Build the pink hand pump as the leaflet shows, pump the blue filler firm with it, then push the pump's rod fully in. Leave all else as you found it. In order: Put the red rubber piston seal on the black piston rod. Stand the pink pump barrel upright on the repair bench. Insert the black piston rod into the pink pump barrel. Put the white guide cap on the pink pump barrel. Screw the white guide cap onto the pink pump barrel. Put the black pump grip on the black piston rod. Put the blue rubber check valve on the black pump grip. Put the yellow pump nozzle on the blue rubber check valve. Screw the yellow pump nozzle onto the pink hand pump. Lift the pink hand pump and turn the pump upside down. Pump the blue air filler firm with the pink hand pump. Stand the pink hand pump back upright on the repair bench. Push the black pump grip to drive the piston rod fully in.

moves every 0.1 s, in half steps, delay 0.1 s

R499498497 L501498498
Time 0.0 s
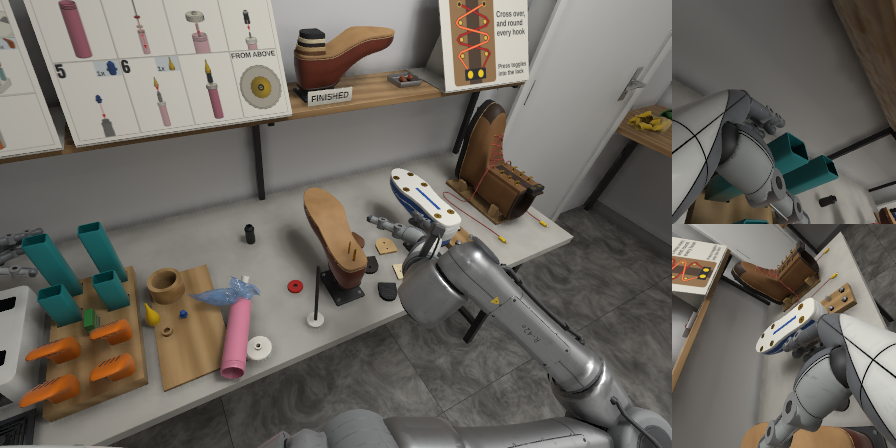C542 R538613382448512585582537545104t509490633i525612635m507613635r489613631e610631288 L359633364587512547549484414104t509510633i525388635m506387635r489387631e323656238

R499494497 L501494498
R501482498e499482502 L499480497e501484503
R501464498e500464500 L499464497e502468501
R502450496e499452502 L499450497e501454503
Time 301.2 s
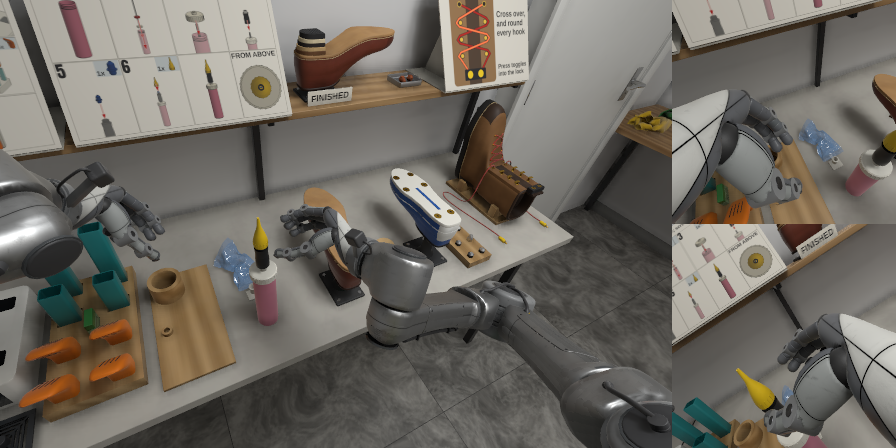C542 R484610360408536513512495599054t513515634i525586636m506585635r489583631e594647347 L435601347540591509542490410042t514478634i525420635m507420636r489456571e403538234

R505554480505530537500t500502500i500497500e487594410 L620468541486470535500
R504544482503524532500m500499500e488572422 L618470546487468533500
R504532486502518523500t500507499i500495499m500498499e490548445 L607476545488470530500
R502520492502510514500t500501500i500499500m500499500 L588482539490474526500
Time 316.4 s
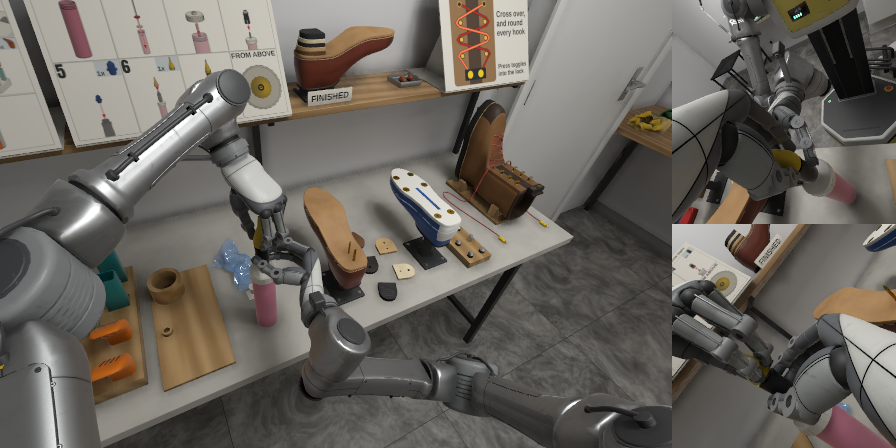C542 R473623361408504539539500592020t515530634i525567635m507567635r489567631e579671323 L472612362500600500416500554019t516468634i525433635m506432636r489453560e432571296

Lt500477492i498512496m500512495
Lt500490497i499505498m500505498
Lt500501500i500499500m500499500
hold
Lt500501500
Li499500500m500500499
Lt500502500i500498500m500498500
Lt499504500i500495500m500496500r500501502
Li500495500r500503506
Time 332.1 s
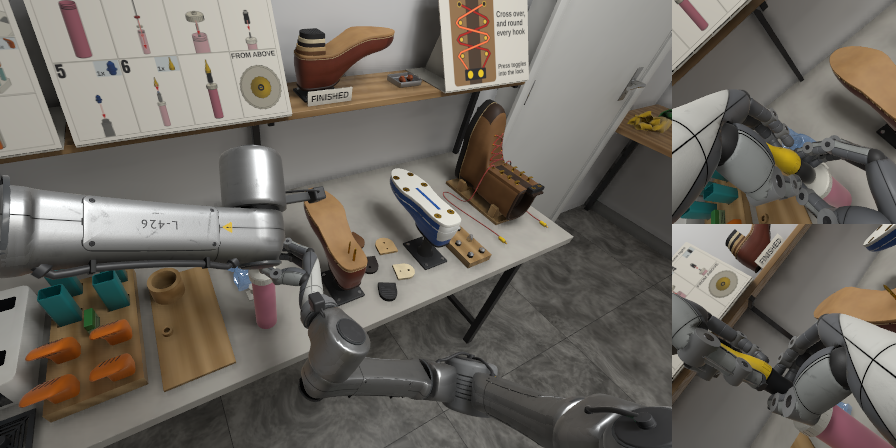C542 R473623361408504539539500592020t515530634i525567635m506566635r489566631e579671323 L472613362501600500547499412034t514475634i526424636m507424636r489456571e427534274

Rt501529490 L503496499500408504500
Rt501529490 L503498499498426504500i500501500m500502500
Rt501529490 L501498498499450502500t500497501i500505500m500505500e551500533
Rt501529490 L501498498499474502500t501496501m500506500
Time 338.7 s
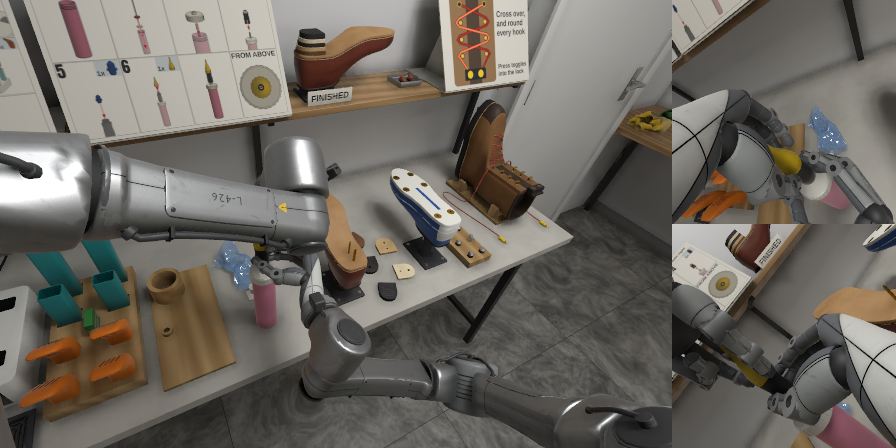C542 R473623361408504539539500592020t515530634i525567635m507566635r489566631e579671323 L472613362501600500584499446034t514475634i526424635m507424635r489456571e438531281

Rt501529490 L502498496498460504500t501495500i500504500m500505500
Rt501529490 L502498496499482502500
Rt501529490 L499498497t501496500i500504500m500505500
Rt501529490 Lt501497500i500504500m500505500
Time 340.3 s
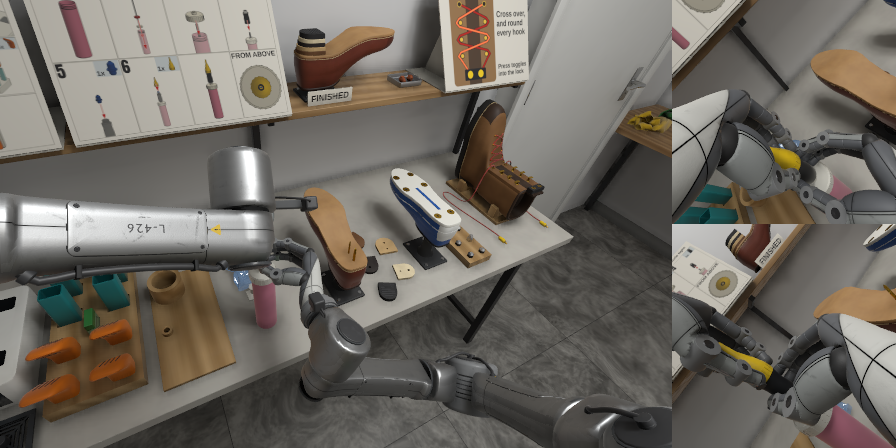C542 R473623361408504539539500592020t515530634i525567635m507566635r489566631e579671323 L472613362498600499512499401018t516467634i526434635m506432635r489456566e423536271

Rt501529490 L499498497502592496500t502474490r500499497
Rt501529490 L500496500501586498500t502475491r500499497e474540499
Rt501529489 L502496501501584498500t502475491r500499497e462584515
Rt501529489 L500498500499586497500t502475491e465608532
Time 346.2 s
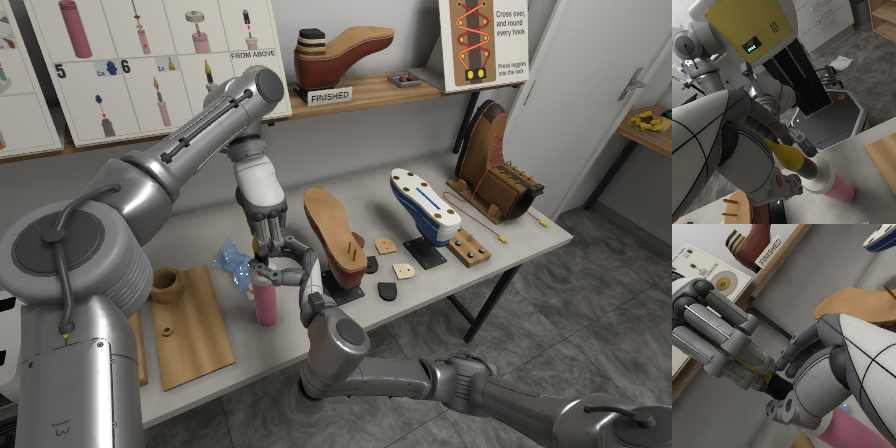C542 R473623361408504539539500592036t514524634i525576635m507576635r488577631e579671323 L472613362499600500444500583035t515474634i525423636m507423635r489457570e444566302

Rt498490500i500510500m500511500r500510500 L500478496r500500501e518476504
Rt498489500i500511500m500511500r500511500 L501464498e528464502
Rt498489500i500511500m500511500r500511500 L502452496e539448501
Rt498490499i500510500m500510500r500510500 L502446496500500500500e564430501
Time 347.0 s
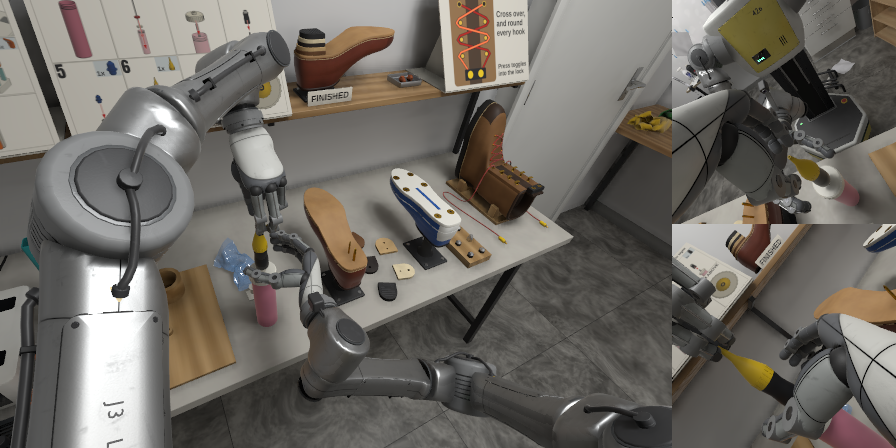C542 R473623361408504539539500592075t511505633i525596635m507597635r488597631e579671323 L472599362500600500444500583034t515474634i525424636m507423635r489457571e460546300

hold
hold
hold
hold
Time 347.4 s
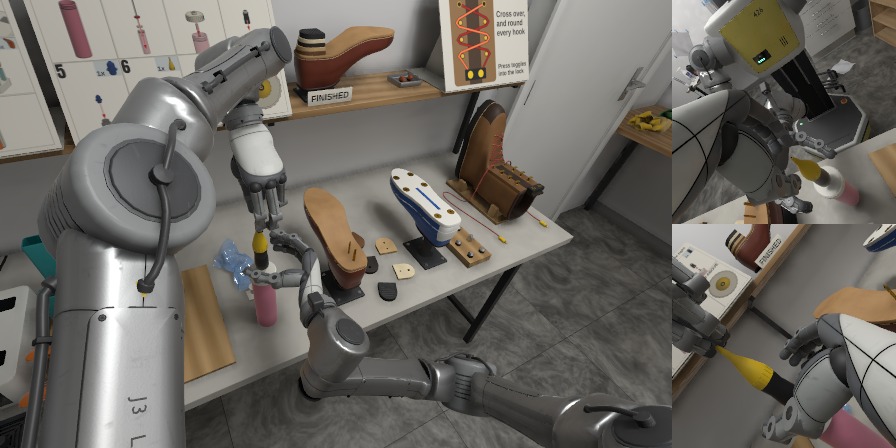C542 R473623361408504539539500592076t511505634i525597635m507597635r488597631e579671323 L472599362500600500444500583034t515474634i525424636m507424635r489457571e462545301

hold
L498500495
L498502495
hold
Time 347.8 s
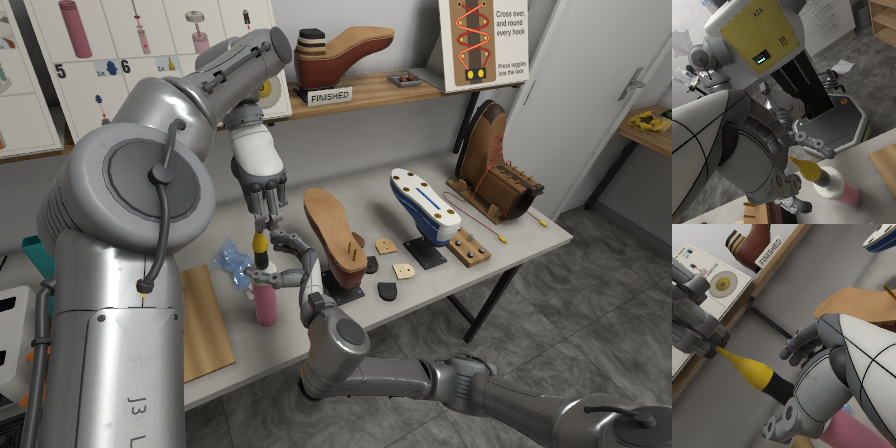C542 R473623361408504539539500592076t511505634i525597635m507597635r488597631e579671323 L472599362500600500444500583034t515474634i525424636m507424635r489457571e462545301

hold
hold
R501504498 L501496494500494500500
R502514496 L501496494500484500500
R500528496 L500494496501470498500
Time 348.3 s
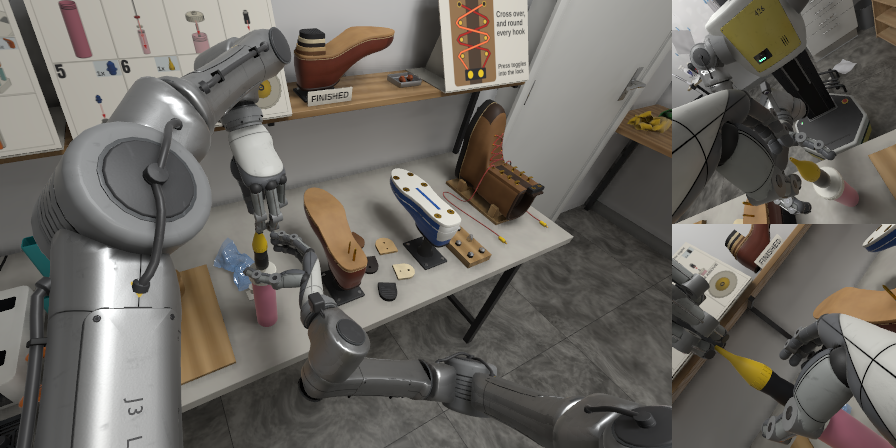C542 R473624361408504539539500592076t511505634i525597635m507597635r488597631e580671323 L472599362499600500440500580034t515474634i525424636m507424635r489457571e460544300

R499540497501498503500e514522469 L500492496501458498500
R496550498e515532454 L500488496500446500500
R499556497e510536441 L501482494500438500500
R499560497e509532438 L501476494501436498500e424486456
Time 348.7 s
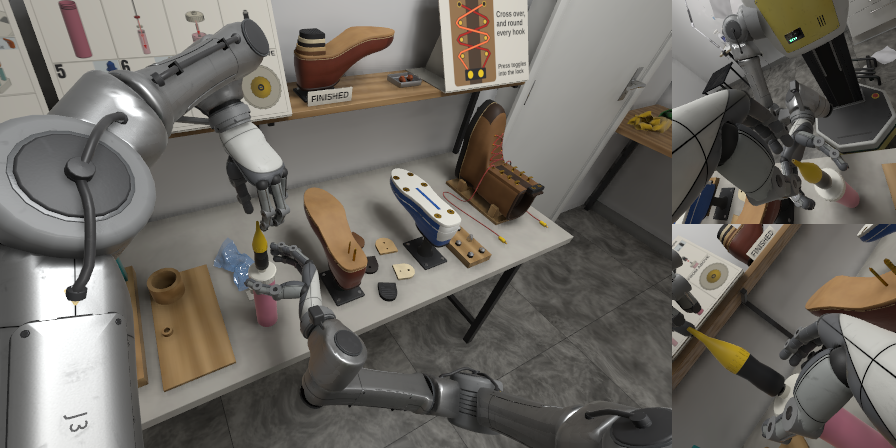C542 R473633361408503538538500592076t511505634i525597635m507597635r488597631e582675317 L472597362499600499418500558034t515474634i525424636m507424635r489457571e453542296

R500560496 L498474495501434498500i500502500m500502500e421492452
R499554497 L491474496498434499500t500498500e424502454
R500546500 L486478496495438497500t501490498i500506499m500505498r500499498e429512458
R500526500 L490486498497462496500t500498501i500501500m500501500r500499500e442530477
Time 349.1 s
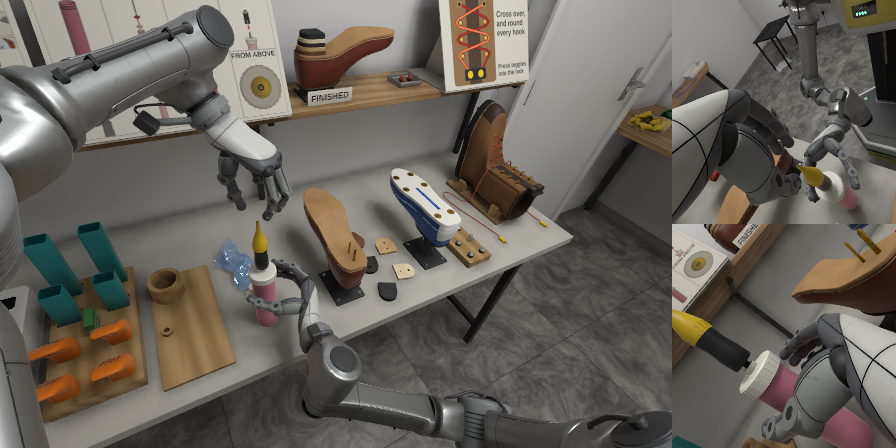C542 R472644361408502538538500592076t511505634i525597635m507597635r488597631e585681307 L471593361499600497401500515032t515473634i525425635m507425635r489457571e437539286

Lt500495499i500504499m500503499r500500499e453552496
L501498498501498498500t499504501i500498500m500499501r500500501e464564507
Le470568512
L502498496r500500501e477570516
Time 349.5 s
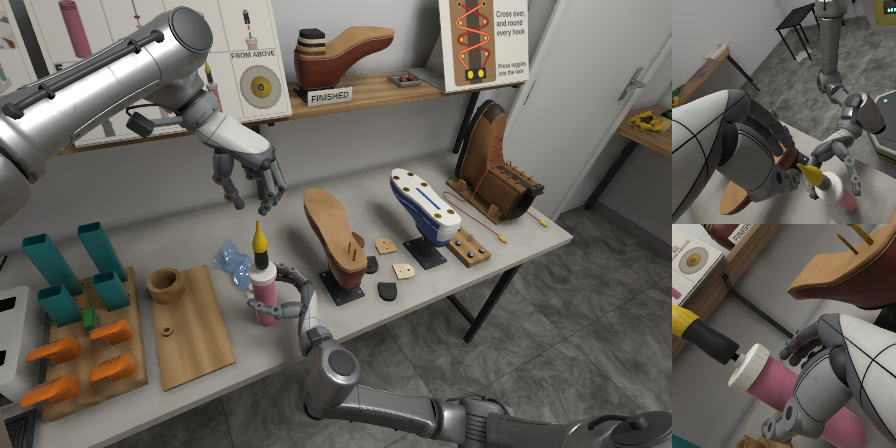C542 R472647361408503538538500592076t511505634i525597635m507597635r488597631e586681306 L470591361501600497400501503026t515470634i525428635m507427635r489456571e427547283

Le483572518
Le490574522
Le497574525
Le505574527
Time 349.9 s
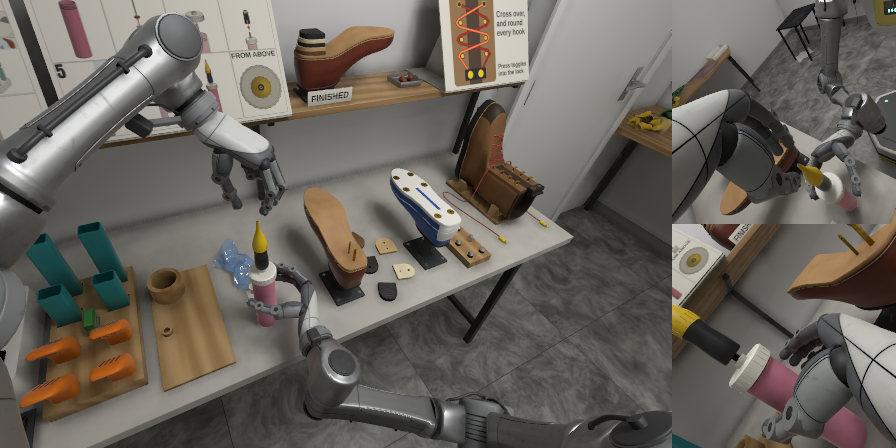C542 R472647361408503538538500592076t511505634i525597635m507597635r488597631e586681306 L470591361502600497400502503029t515472634i525426635m507427635r489456572e422561286

Le512576530
Rt500502500i500498500m499499500r500499500 Le518572528
R501502498t501505500i500495500m499496500r500496500 L490494498496482500500
R501508498t501506500i500494500m500495500r500495500 L472488494487456499500
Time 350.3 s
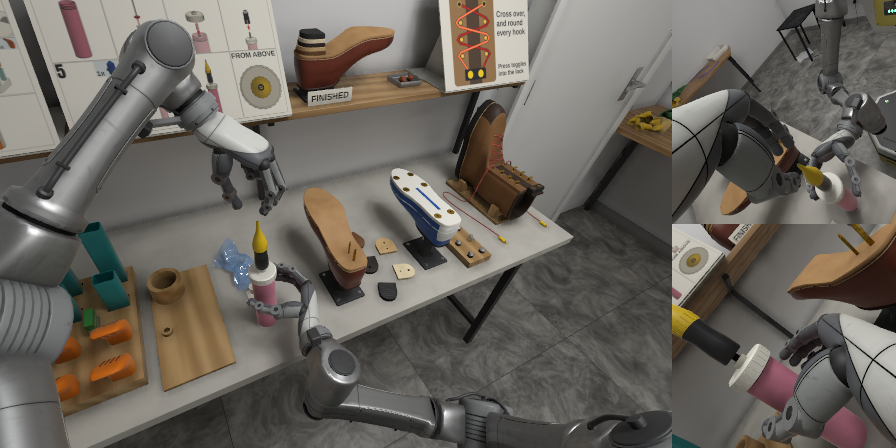C542 R472647361408503538538500592074t511506634i525596635m507597635r488597631e586681306 L470591361502600497400502502029t515472634i525426635m507426635r489456572e423577291

R502506496t501505500i500494500m500495500r500495500 L459482490482442496500
R500502496t501505500i500494500m500495500r500495500 L453484487481438493500
R501500498t501505500i500495500m500495500r500495500 L453488487482438492500
Ri500495500m500495500r500495500 L455494488482438492500
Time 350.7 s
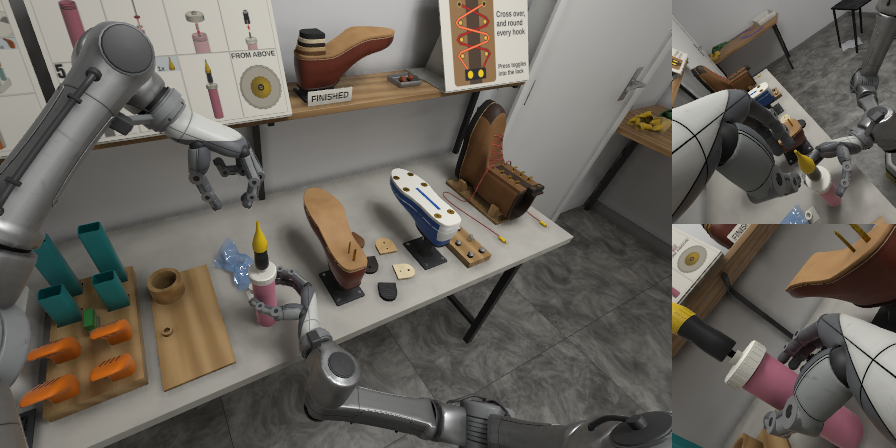C542 R472648361408503538538500592059t513513634i525587635m506589635r488589631e586681306 L460588359510598485410503456029t515472634i525426635m507426635r489456572e414578282

Rt501504500i500495500m500495500r500495500 L458508485484440488500
Rt501504500i500495500m500495500r500495500 L464524483485440484500
Rt501504500i500495500m500495500r500495500 L466540478489438482500
Rt501504500i500495500m500495500r500495500 L469554477491438481500
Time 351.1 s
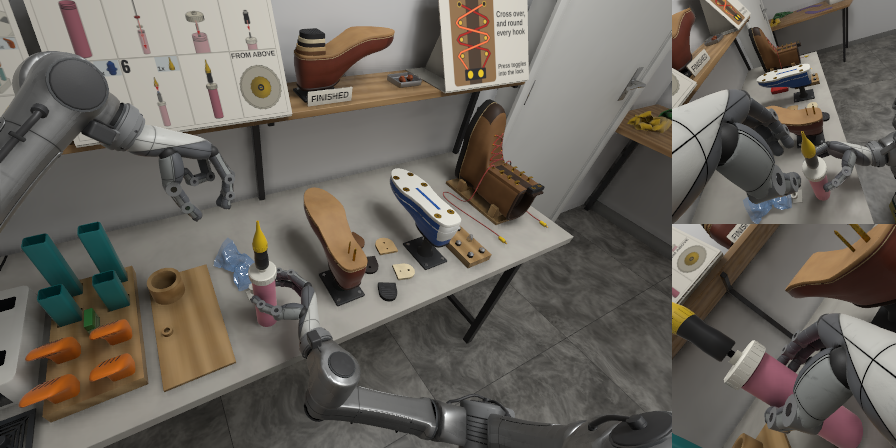C542 R472648361408503538538500592050t513517634i525582635m506584635r488584631e587681306 L453591356525595482434503425030t515472634i525426635m507426635r489456572e406581273

Rt501504500i500496500m500495500r500495500 L472560474492440479500
Rt500499500i500496500m500495500r500495500 L474562475493438477500
Ri500501500m500495500r500495500 L475562473493438477500
Rm500495500r500495500 L475562473494438480500
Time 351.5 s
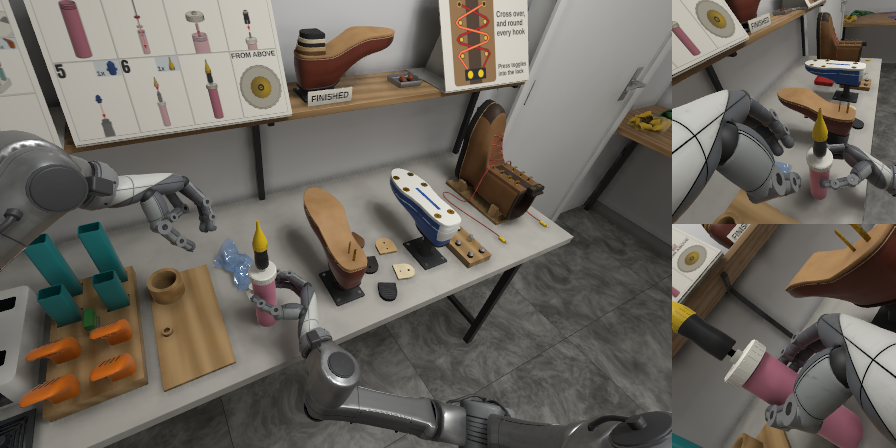C542 R472648361408503538538500592044t513517634i525578635m506577636r488578631e587681306 L447605351548588495479505402030t515472634i525426635m507426635r489456572e393592249

Rt500502500i500499500m500499500r500499500 L477566474494438480500
Rt501516498i499491499m500497499r500498500 L481570475495440478500
Rt503529494i499484496m500494497r500497499 L486578478499440479500e492558437
Rt503534491i499483495m500491496r500495499 L495588482501440483500e501584450
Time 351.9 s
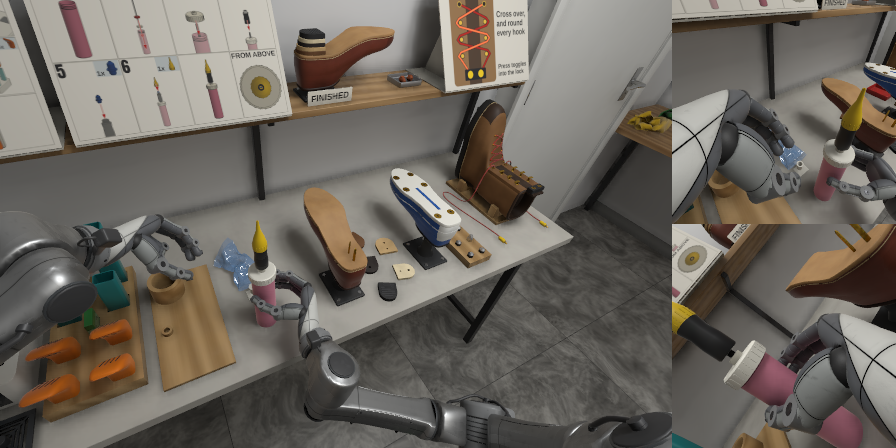C542 R472648361408503538538500592041t513519634i524576635m506576635r488577632e587681306 L442620347558580515523502403030t515472634i525426635m507426635r489456572e389600232

Rt503533491 L502598486504440486500e513614462
Rt503534491i498483495m500490497 L507604490508440488500e529636476
Rt503534491r500495499 L510606493510440489500
Rt503534491 L510608493510440489500
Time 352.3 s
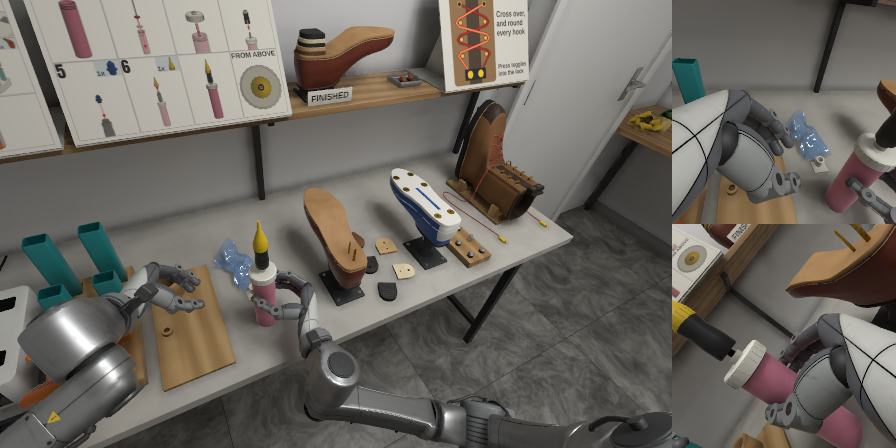C542 R472648361408503538538500592040t514520634i525575635m507576635r488576631e587681306 L442638346554574540558502418030t515472634i525426635m507426635r489456572e391618226

Rt503534490 L509600495508444488500
Rt503534490 L509590495507450490500
Rt503534490 L507568499505462494500
Rt503534490 L504546500504474497500e542556504
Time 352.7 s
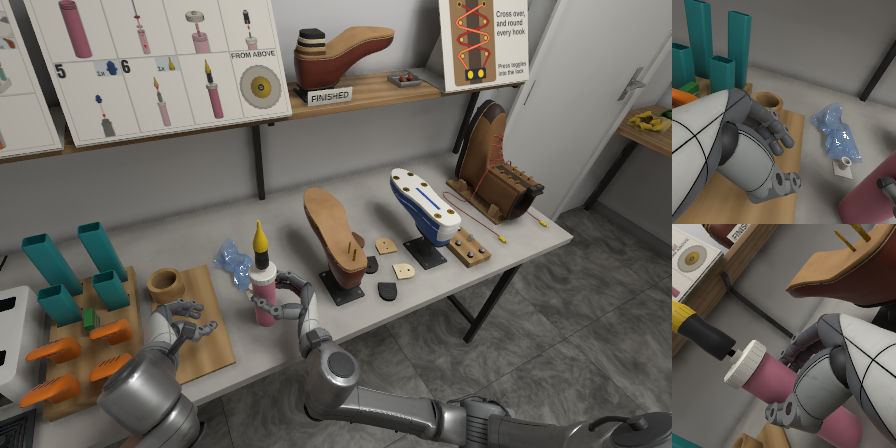C542 R472648361408503538538500592040t514520634i524575635m507576635r488576631e587681306 L443657345541567562583500445030t515472634i525426635m507426635r489456572e405648224

Rt503533490 L504524500e522524506
Rt503533490
Rt503533491 L502500501
Rt502533491 L500498500500498500500
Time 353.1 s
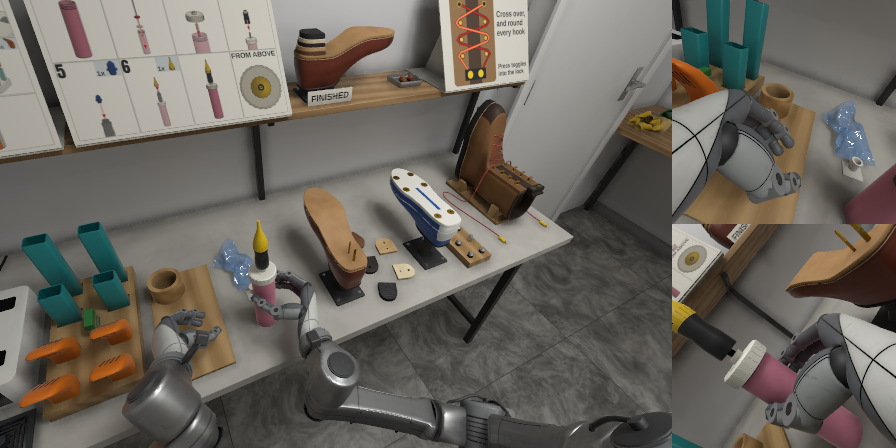C542 R472648361408503538538500592040t514520634i524575635m507576635r488576631e586681306 L443661345536566566587500451030t515472634i525426635m507426635r489456572e411656224

Rt502533491
Rt502534490
Rt502534490
Rt502533490 L502498501
R504498502t502533490 L504498502
Rt502533490 L504498502
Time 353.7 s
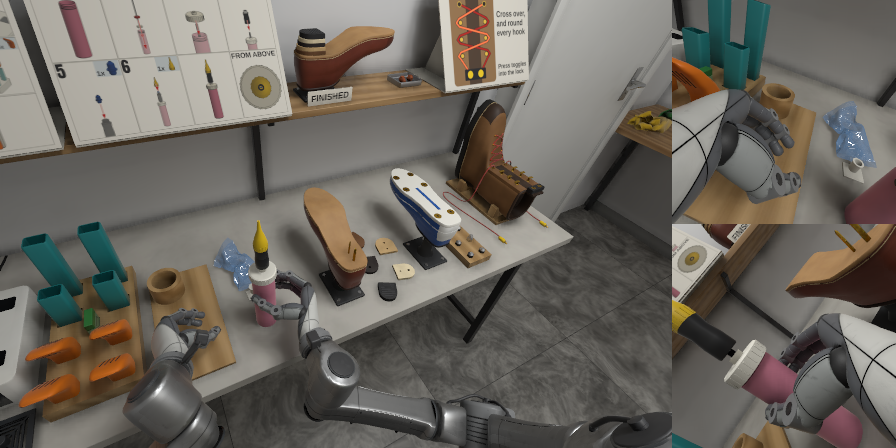C542 R472648361408503538538500592040t514520634i524575635m507576635r488576631e586681306 L443661346536566566588500452030t515472634i525426635m507426635r489456572e411656224

Rt502533491i499483496
Rt502533491
Rt502533490
R503496499t502533491
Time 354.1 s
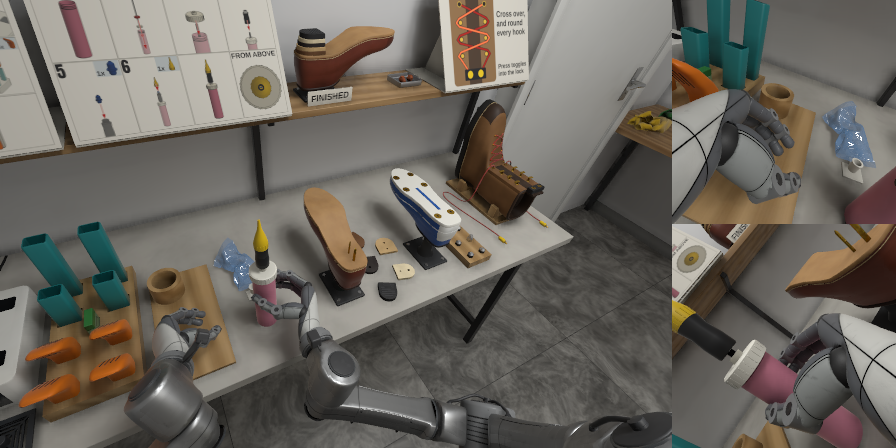C542 R473648361408503538538500592040t514520634i525576635m507576635r488576631e587681306 L443661346536566566588500452030t515472634i525426635m507426635r489456572e412656225

R503490499t502533491
R501476498503502499500t502533491
R500452500508504497500t502533491
R499428502515506492500t502533491r501494498e472484531
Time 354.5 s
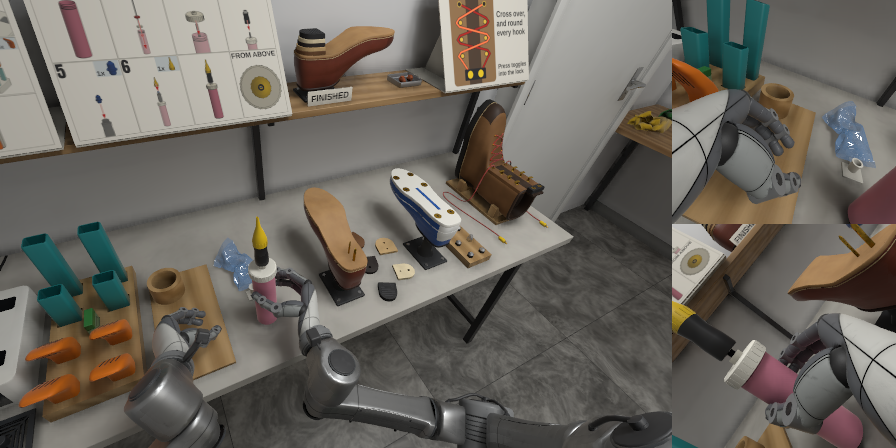C542 R472645361408503539539499592040t514520634i525576635m507576635r488576631e586681306 L443661346536566566588500452030t515472634i525426635m507426635r489456572e412656225

R496404505526510486500t502533491e464474549
R492386507538514480500t502533491e454462560
R489374510547518475500t502533490r500495499e452452570
R488370512552520474500t502534490e453442577
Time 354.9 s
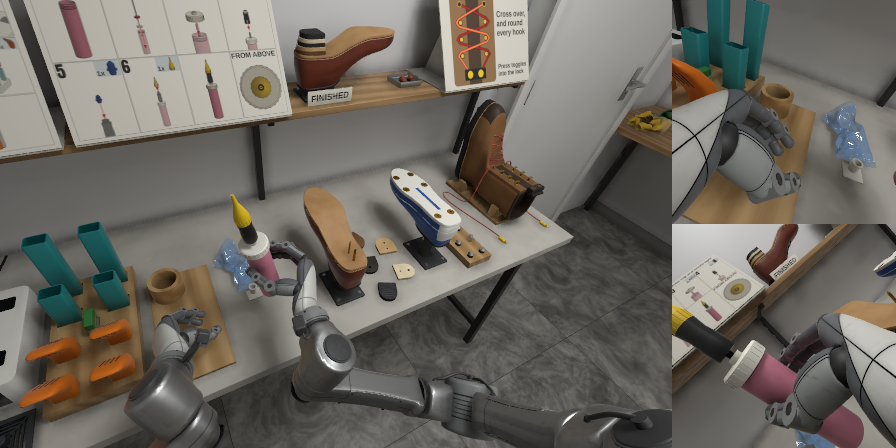C542 R471622363413504549545469584040t514520634i525575635m507576635r489576631e576673319 L443661346536566566588500452030t515472634i525426635m507426635r489456572e412656225

R490372513553520472500t502534490e461436579
R490378513552520469500t502534490e468430578
R490390513549520466500t502533490e476426575
R486400516546520462500t502533490e482422571
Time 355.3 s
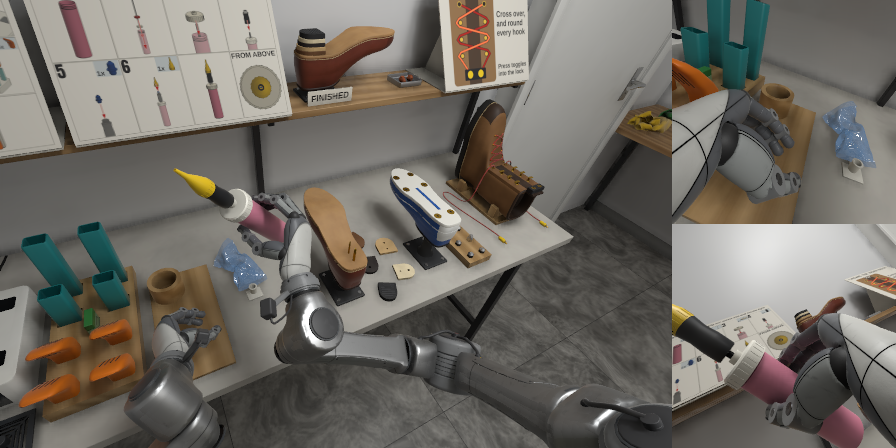C542 R469599366421503561545436562040t514520634i525575635m507576635r489576631e570663331 L443662346536566566588500452030t515472634i525426635m507426635r489456572e412656225

R485410517545520459500t502534490e488420567
R486416516544520457500t502533490e495418564
R486420516543522456500t502533490e496416560
R485424517541522455500t502533490e501414554
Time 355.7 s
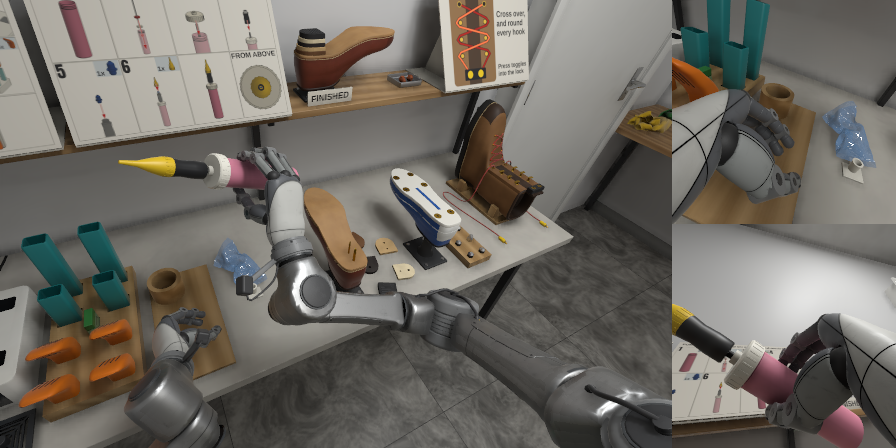C542 R465581371432504574528409530040t514520634i525575635m507576635r489576631e567646345 L443662346536566566588500452030t515472634i525426635m507426635r489456572e412656225

R486428516541522455500t502533490e506414549
R489438515540520452500t502534490e515416544
R490452513537516449500t502533490e523416541 L503498499
R490464511533514447500t502533490e527418537
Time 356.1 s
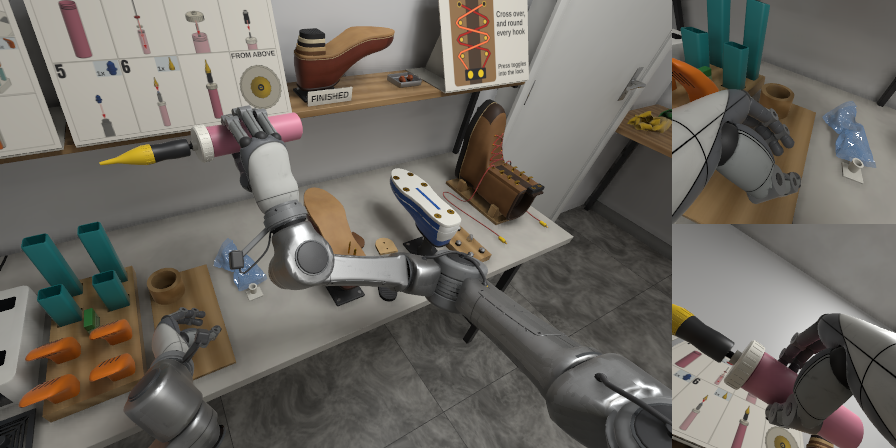C542 R462568375446501584497400500040t514520634i525575635m507576635r489576631e567629355 L443662346536566566588500452030t515472634i525426635m507426635r489456572e412656224

R491474509530514445500t502533491e529420531
R492482507529514443500t502533491e529418527
R494486508529514443500t502534491e531416523
R495492506526512444500t502534490e531414519
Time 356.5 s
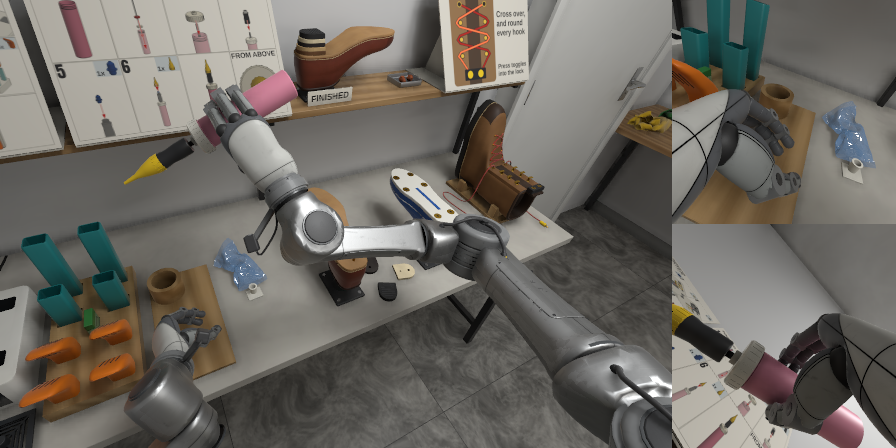C542 R460563378457501590458412480040t514520634i525575635m507576635r489576631e573611362 L443661346536566566588500452030t515472634i525426635m507426635r489456572e411656225

R496500503526510444500t502534490
R498512499524506445500t502534490
R501522498523504447500t502534490
R504528497523502447500t502534490e533428504
